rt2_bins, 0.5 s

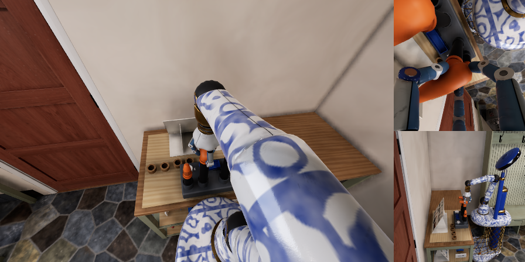R 304 57 340, 4 -2 -100, -51 86 -4, 38, tips 0 -28 145, 23 12 146, -24 13 145. Base. Camera 19 138 779, 68 -11 -73, -16 -99 0

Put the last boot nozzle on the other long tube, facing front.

0 128 128 129 128 128 128 171 128 116 131 137 135 130 118 137 131 128 128 128
